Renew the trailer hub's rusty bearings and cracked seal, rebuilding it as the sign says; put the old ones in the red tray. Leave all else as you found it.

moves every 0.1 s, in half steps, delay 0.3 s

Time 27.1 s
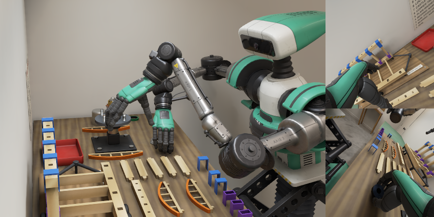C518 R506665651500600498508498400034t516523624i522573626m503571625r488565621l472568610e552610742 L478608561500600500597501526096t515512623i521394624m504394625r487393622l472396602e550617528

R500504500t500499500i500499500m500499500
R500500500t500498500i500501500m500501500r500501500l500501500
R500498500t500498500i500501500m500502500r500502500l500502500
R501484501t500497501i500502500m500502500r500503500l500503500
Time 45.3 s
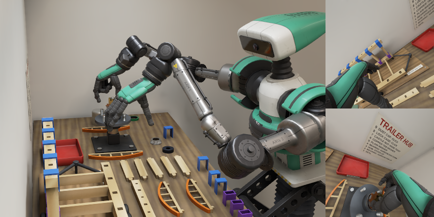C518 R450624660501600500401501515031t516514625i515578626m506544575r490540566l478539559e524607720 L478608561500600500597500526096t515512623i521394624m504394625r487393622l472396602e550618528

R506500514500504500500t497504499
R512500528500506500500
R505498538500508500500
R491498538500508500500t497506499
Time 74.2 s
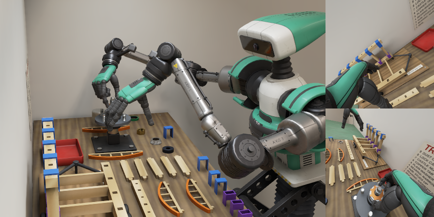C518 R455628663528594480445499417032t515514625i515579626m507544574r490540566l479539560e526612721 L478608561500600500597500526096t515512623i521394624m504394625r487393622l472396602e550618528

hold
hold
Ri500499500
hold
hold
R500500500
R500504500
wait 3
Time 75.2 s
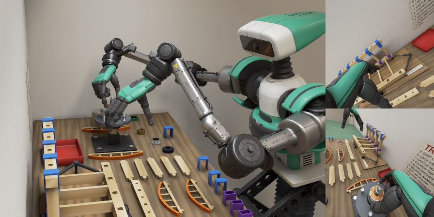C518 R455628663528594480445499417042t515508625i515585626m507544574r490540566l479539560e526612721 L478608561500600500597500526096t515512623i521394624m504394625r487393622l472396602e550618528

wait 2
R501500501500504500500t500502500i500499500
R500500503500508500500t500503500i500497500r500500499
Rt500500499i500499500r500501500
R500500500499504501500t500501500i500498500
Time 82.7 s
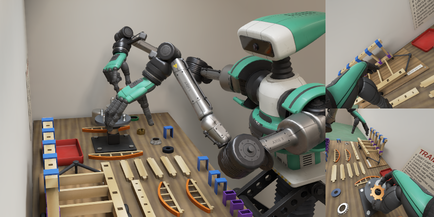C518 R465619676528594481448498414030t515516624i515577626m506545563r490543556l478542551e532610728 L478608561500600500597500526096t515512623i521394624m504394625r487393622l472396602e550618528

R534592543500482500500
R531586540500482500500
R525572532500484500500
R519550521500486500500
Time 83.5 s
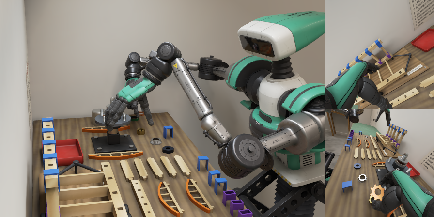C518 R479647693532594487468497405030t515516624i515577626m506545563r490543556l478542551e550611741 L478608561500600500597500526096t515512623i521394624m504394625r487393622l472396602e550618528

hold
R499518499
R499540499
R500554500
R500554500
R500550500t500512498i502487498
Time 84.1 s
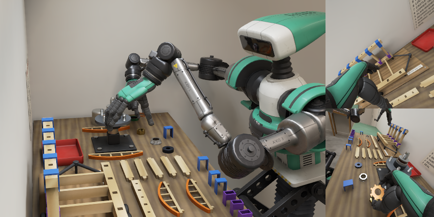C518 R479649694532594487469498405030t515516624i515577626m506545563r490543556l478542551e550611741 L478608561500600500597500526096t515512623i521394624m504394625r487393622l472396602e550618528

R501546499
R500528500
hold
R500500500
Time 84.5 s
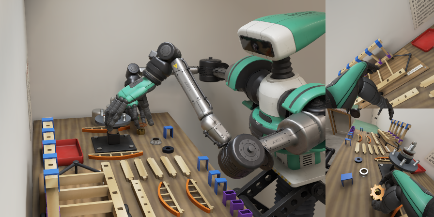C518 R479660694532594487469498405030t515516624i515577626m506545563r490543556l478542551e550613741 L478608561500600500597500526096t515512623i521394624m504394625r487393622l472396602e550618528

hold
hold
hold
hold
Rt500507499i500493499
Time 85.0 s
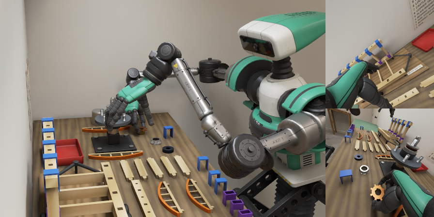C518 R479663693532594487469498405030t515516624i515577625m506545563r490543556l478542551e550613740 L478608561500600500597500526096t515512623i521394624m504394625r487393622l472396602e550618528

Rt500501500i500499500
Rt500499500i500501500
Rt500498500i500501500
Rt500498500i500502500
Rt500498500i500503500
Rt500495500i500505500m500499504r500499502l500499501
Rt500496500m500498507r500498506l501498505
Rm500498508r500499505l500499504
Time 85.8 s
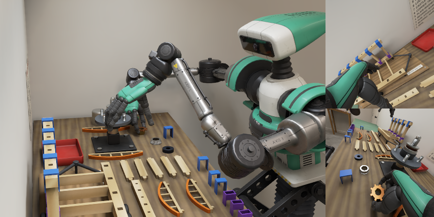C518 R479664694532594487469498405033t514514624i515579626m506545563r490543556l478542551e550613740 L478608561500600500597500526096t515512623i521394624m504394625r487393622l472396602e550618528

Rm500500506r500499503l500499503
Rt501500500m500501504r500498504l500500502
R500498500m500501503
R500490500l500500502
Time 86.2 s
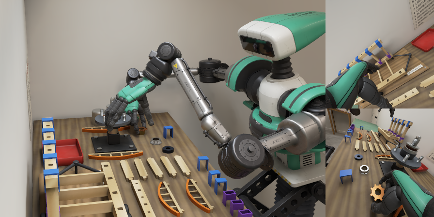C518 R479664694532594487469498405039t514509624i515584626m506543570r490541561l478540555e550613740 L478608561500600500597500526096t515512623i521394624m504394625r487393622l472396602e550618528

R500474500r500500502
R503460500l500500502
R503458500r500501501
R503466500r500501501l501499502
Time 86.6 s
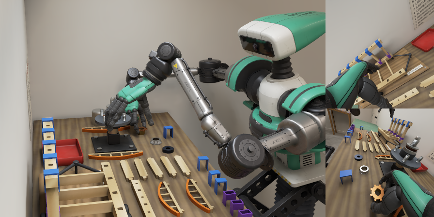C518 R479662694532594487469498405039t515509624i515584626m506544574r490539564l478540557e550613740 L478608561500600500597500526096t515512623i521394624m504394625r487393622l472396602e550618528

R500482500
hold
hold
hold
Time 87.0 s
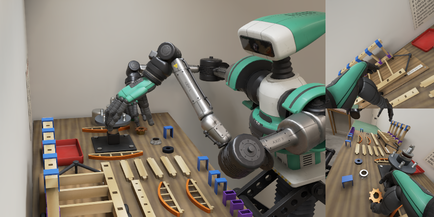C518 R480655694532594487469498405039t515509624i515584626m506544574r490540566l479539559e550612741 L478608561500600500597500526096t515512623i521394624m504394625r487393622l472396602e550618528

Rt500499500i500501500m500500501
Rt500495501i501506501m499500509r500499503l500500501
Rt500488501i503514501m498507530r499500522l502496510
Rt500483499i505515499m498535546r497523548l499507535
Rt500484498i505514497m498555539r496550551l495538547
Rm500549520r498564531l490564531
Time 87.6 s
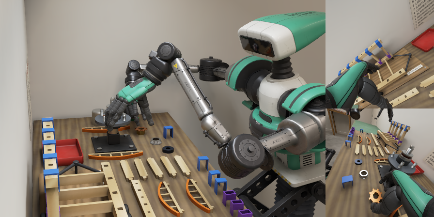C518 R479655694532594487469498405042t515508624i515586626m506543576r490540567l479539560e550612741 L478608561500600500597500526096t515512623i521394624m504394625r487393622l472396602e550618528

Rm501532504r500541509l493552510
Rm500514500r501519498l498532493
Rr500508498
R498488496501500501500t500504502i500498500m500492500r500498499l501488504
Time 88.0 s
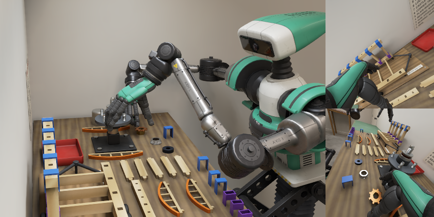C518 R479655694532594487469498405087t515490624i520599626m504585624r487572620l476558605e550612741 L478608561500600500597500526096t515512623i521394624m504394625r487393622l472396602e550618528

R496468490504502507500t500510502i500493500m500488500r500490500l501494503
R490442482506504511500t500511501i500492499m500489500r500488500l501495503
R484420476506506514500t500512501m500489500r500488500l500497501e493482499
R481406471506506514500t500507499i500493499m500489500r500490500l500491502e483488492
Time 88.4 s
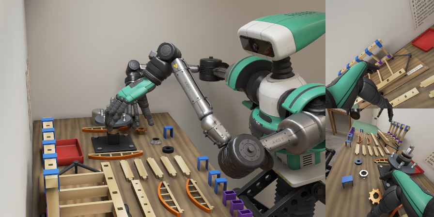C518 R479655693532594488469498405096t515489623i521600626m504604625r487604621l472600604e550612741 L478608561500600500597500526096t515512623i521394624m504394625r487393622l472396602e550618528

R479402469505506513500t500506499i500495500m500495500r500495500
R479408467506504511500t500508499i500495500m500496500r500496500
R474410464505504513500t500503500i500496500m500498500
R468420453506506514500t500504500
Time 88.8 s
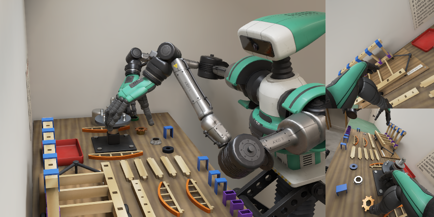C518 R476640689523597491466499406071t515503625i521590625m504588626r488588622l472590609e549609740 L478608561500600500597500526096t515512623i521394624m504394625r487393622l472396602e550618528

R457436440506506514500t500503500
R447458431507506513500t500501500
R442482425506504511500t500502500i500498500m500499500
R447498431506506514500t499500500i500499500e455494457
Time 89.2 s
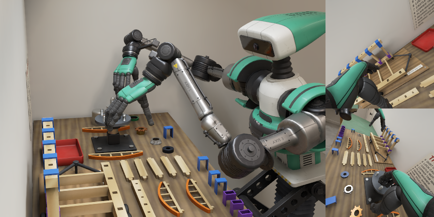C518 R470623682514599494463500407061t515508625i521584625m504584626r488584622l472586609e540610735 L478608561500600499597500526096t515512623i521394624m504394625r487393622l472396602e550618528

R459504444506506514500
R474502464505504513500
R487502482502502507500
hold
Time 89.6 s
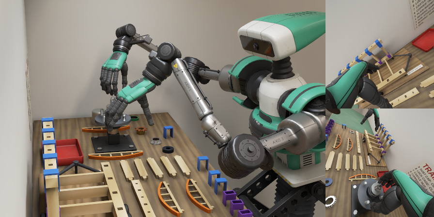C518 R459617667506600498460501408058t515510625i521583625m504583626r488584622l472586609e528610724 L478608561500600500597500526096t515512623i521394624m504394625r487393622l472396602e550618528

hold
hold
hold
R503516500499500501500
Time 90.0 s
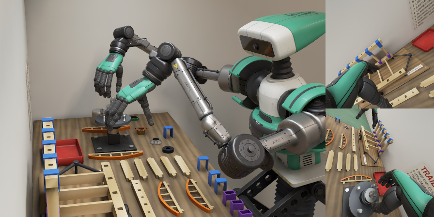C518 R455618663501600500458501409058t515510625i521583625m504583626r488584622l472586609e526609722 L478608561500600500597500526096t515512623i521394624m504394625r487393622l472396602e550618528

R503532500497500503500
R503544500t501500500
R501544501497500503500
R501544501
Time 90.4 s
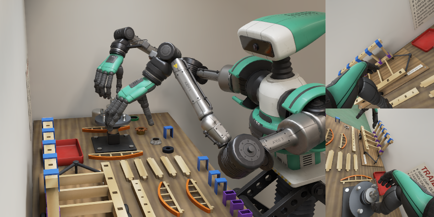C518 R455620663500600500458500409058t514510625i521583625m504583626r488584622l472586609e526610723 L478608561500600500597500526096t515512623i521394624m504394625r487393622l472396602e550618528

R501536501
R501522499
hold
hold
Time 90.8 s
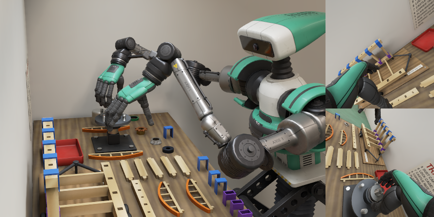C518 R456629663498600498458498409057t515510625i521583625m504583626r488584622l472586609e530613726 L478608561500600500597500526096t515512623i521394624m504394625r487393622l472396602e550618528

hold
Rt500505500i500494500m500494500r500494500l500494500
Rt500511500i500489500m500489500r500489500l500488500
Rt500507500i500493500m500492500r500492500l500494500
Rt500505499i500498499m500499499r500494500l500495500
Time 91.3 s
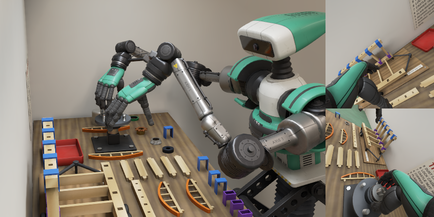C518 R456630663498600498458498409057t515510625i521583625m504583626r488584622l472585609e530614727 L478608561500600500597500526096t515512623i521394624m504394625r487393622l472396602e550618528

Rt500508498i500497499m500499499r500496500l500497500
Rt500511498i500495499m500498499
R500496500
R500490500i500494500m500495499r500499500l500498500
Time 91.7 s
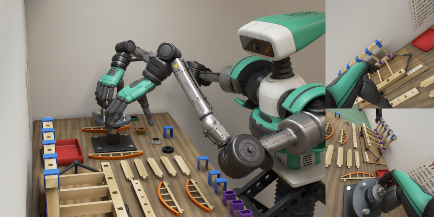C518 R456630663498600498458498409043t515518624i521575625m504576625r488574622l472576609e530614727 L478608561500600500597500526096t515512623i521394624m504394625r487393622l472396602e550618528

R500486500t501509499r500499500
Rt501510499i500494499
Ri500493499m500495499r500498500l500499500
Rt500507499i500493499m500494499r500497500l500497500
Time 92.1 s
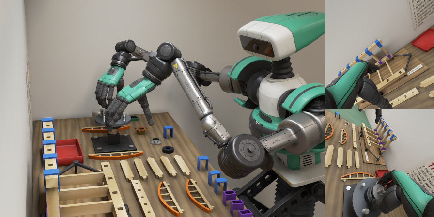C518 R455629663498600498458498409041t515519624i521575625m504575625r488571622l472573609e530614726 L478608561500600500597500526096t515512623i521394624m504394625r487393622l472396602e550618528

hold
Rt500507499i499493499r500498500
R501504501
R501510501
hold
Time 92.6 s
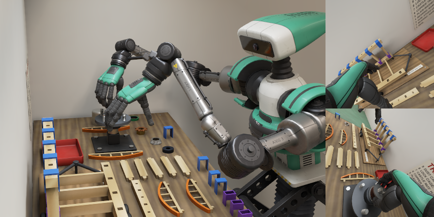C518 R455629663498600498458498409033t516524624i521572625m504573625r488568622l472570609e530613726 L478608561500600500597500526096t515512623i521394624m504394625r487393622l472396602e550618528

hold
hold
R499500501500500500500
hold
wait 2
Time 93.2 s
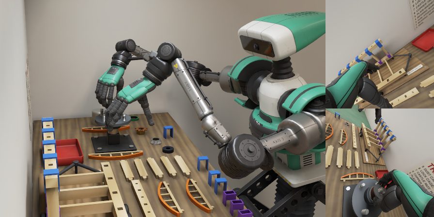C518 R456629663498600498458497409033t515524624i521572625m504572625r488567622l472569609e530614726 L478608561500600500597500526096t515512623i521394624m504394625r487393622l472396602e550618528

R500500500
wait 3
Rt499507499m501496499
R501502501t500503500i500497500m500498500
R501508501t501500500i500501500m499500500
R501508501500500497500t500499500m500501500r500501500l500501500
Rt500498500i500502500m500502500r500502500l500502500
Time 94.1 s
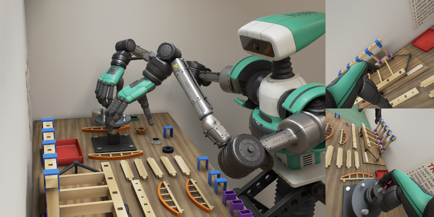C518 R455629662498600498458497409033t516524624i521571625m504572625r488567622l472569609e530614726 L478608561500600500597500526096t515512623i521394624m504394625r487393622l472396602e550618528

R500508500t500497500i500502500m500502500r500503500l500503500
Rt500497500i500503500m500503500r500504500l500504500
R500502500t500490500i500509499m500509499r500514500l500514500
Rt500487500i500510500m501510500r500515500l500515500
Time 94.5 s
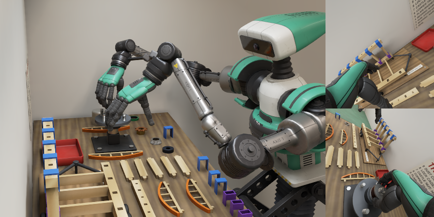C518 R456630663499600498458498409038t515521624i521574625m503575625r488568622l472570609e530614726 L478608561500600500597500526096t515512623i521394624m504394625r487393622l472396602e550618528

Rt500490500i500507500m501507500
Rt500496500m500502500l501504500
hold
Rt500501500
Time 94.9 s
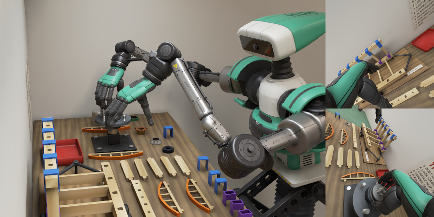C518 R456630663499600498458498409058t515510624i521584625m504584625r488582622l472585609e530614726 L478608561500600500597500526096t515512623i521394624m504394625r487393622l472396602e550618528

hold
hold
hold
hold
R500498500
hold
R500496500
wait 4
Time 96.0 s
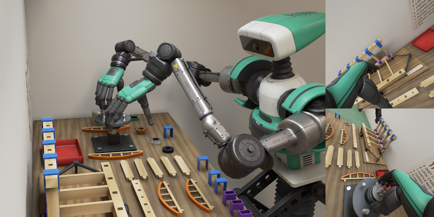C518 R456630663499600498458498409060t515509624i521584625m504584625r488585622l473587610e530614726 L478608561500600500597500526096t515512623i521394624m504394625r487393622l472396602e550618528

Rt500502500i500499500r500499500l500499500
R500500500t500501500m500499500
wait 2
Rt500506500i500495500m500495500r500495500l500496500
Rt500512500i500489500m500490500r500489500l500490500
Rt500508500i500492500m500492500r500492500l500494500
Ri500498500m500499500r500495500l500495499
Rt500508499i500497499m500500499r500497500l500496500
Rt500511498i500496499m500499499
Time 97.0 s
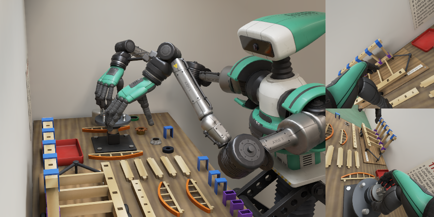C518 R455630663499600498458498409049t515515624i521579625m504579625r488579622l473581610e530614726 L478608561500600500597500526096t515512623i521394624m504394625r487393622l472396602e550618528

R500496500
R500490500t500510498i500494499m500497500r500498500l500498500
R500486500t500509499
hold
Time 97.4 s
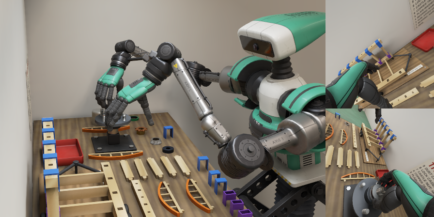C518 R455630663499600498458498409040t515520624i521575625m504576624r488573622l472575609e530614726 L478608561500600500597500526096t515512623i521394624m504394625r487393622l472396602e550618528

Rm501496500r500499500
Rt501510499i499493500r500499500l500499500
hold
R500496500
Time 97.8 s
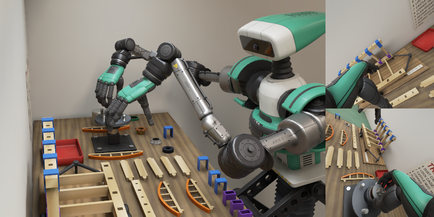C518 R455628663499600498458498409039t515521624i521575625m503576625r488571622l472573609e530613726 L478608561500600500597500526096t515512623i521394624m504394625r487393622l472396602e550618528

R501486499t500507499i500495499m500497499r500499500l500499500
R501472499
R500460500
R503456500
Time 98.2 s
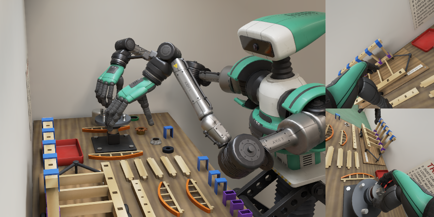C518 R455628663499600498458498409039t516521625i521575626m504575625r488570622l472572609e530613726 L478608561500600500597500526096t515512623i521394624m504394625r487393622l472396602e550618528

R514456497
R532462492501496501500
R560480486501486501500
R584500481500474500500
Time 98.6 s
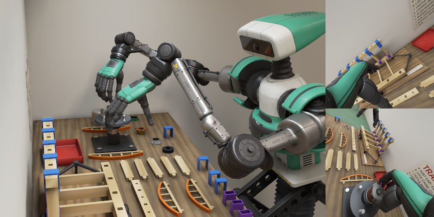C518 R455622663499600498458498409039t516520625i521575625m504575625r488569622l472571609e528612724 L478608561500600500597500526096t515512623i521394624m504394625r487393622l472396602e550618528

R598522478500470500500
R598538478500468500500t500509498
R593556478501470499500t501510498i499495499
R587568478500468497500t501512498i499494499m500496499
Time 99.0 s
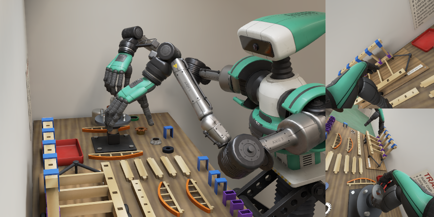C518 R466617660498600498466498406039t516520625i521575625m504575625r488569622l472571609e531611727 L478608561500600500597500526096t515512623i521394624m504394625r487393622l472396602e550618528

R583574480500468497500t501511498
R582574481499468499500
R579574481499470499500
R576572481499470499500
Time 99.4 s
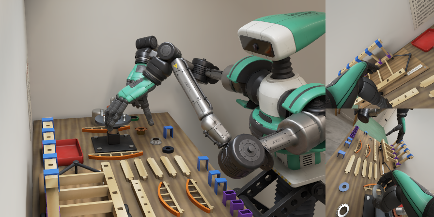C518 R484627656499600498486498401039t516521624i521575625m504575625r488569622l472571609e540612735 L478608561500600500597500526096t515512623i521394624m504394625r487393622l472396602e550618528

R565560484501470499500
R548544487501470499500
R525522494
R510508498499492499500t500507499i500495500m500497500
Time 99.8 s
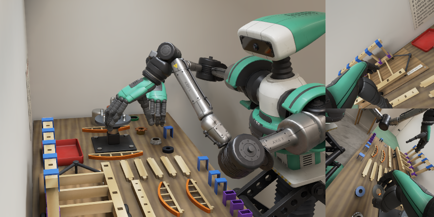C518 R500642652500600497507497400039t516521624i521575625m504575625r488569622l472571609e548611740 L478608561500600500597500526096t515512623i521394624m504394625r487393622l472396602e550618528

Rm500497499
Ri500495499
hold
hold
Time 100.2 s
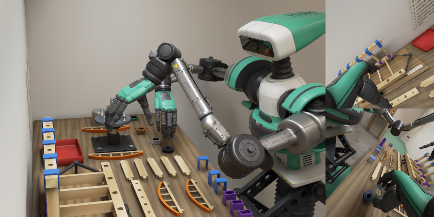C518 R507647651500600498521498402039t516521624i521575625m504575625r488569622l472571609e549612740 L478608561500600500597500526096t515512623i521394624m504394625r487393622l472396602e550618528

R500520500
R500540500
R501554501
R500554503
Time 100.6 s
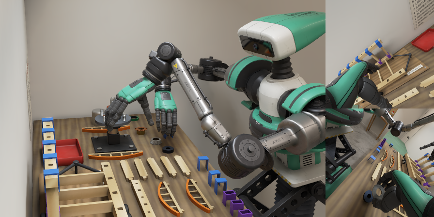C518 R507647651501600497521497402039t516520624i521575625m504575625r488569622l472571609e549612740 L478608561500600500597500526096t515512623i521394624m504394625r487393622l472396602e550618528

R502552504
R501544501
R501528501
R500510500
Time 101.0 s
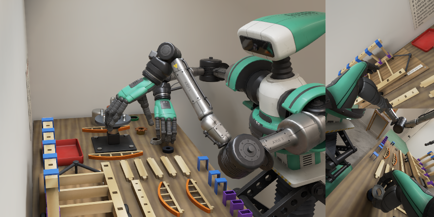C518 R507657651501600497521497402039t516520624i521575625m504575625r488569622l472571609e550612741 L478608561500600500597500526096t515512623i521394624m504394625r487393622l472396602e550618528

hold
hold
hold
hold
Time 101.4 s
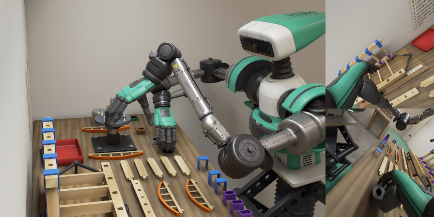C518 R507663651501600497521497402039t516520624i521575625m504575625r488569622l472571609e551613741 L478608561500600500597500526096t515512623i521394624m504394625r487393622l472396602e550618528

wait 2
Rt500504500i500498500m500499500
Rt499500500i500499500m500499500
R500498500t500499500i500501500m500501500r500501500l500501500
Rt500499500i500502500m500502500r500502500l500502500
Rt500498500i500503500m500503500r500503500l500503500
Rt500497500i500503500m500503500r500504500l500504500
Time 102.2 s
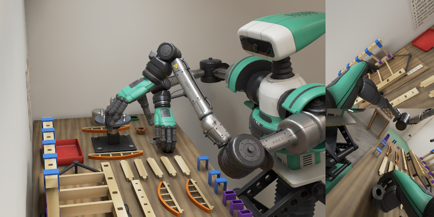C518 R507663651501600497521497402041t515519625i521575625m503575625r488569622l472571609e551613741 L478608561500600500597500526096t515512623i521394624m504394625r487393622l472396602e550618528

Rt500492500i500507500m500507500r500512500l500511500
Ri500505500m500505500r500512500l501509500
Rl501507500
Rr500503500l500504500
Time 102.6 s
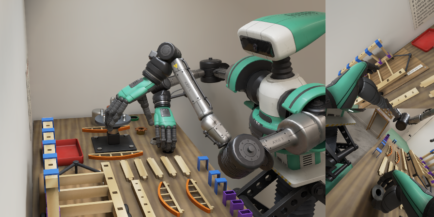C518 R507663651501600497521497402047t515517625i521578625m503579625r488573622l472575610e551613741 L478608561500600500597500526096t515512623i521394624m504394625r487393622l472396602e550618528

hold
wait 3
R500484500
R500460500
R489436503501504501500
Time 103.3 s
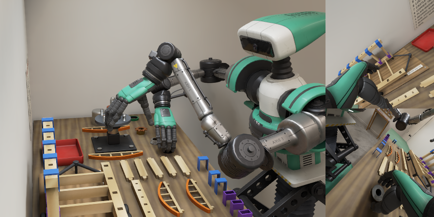C518 R507663651501600497521497402057t515510625i521583625m503583625r488584622l472586610e551613741 L478608561500600500597500526096t515512623i521394624m504394625r487393622l472396602e550618528

R470424508501508501500e486488495
R449418513500514500500e477496489
R437416514500520500500
R431416514501522499500
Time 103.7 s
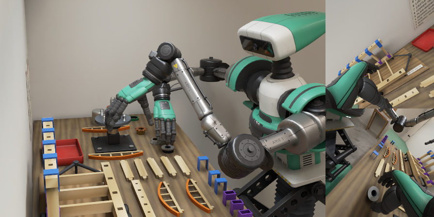C518 R506654652500600498520498402057t515510625i521583625m503583625r488584622l472586610e550612741 L478608561500600500597500526096t515512623i521394624m504394625r487393622l472396602e550618528

R430416516500522500500
R430416516500522500500
R430416516501524501500
R425422517503524500500
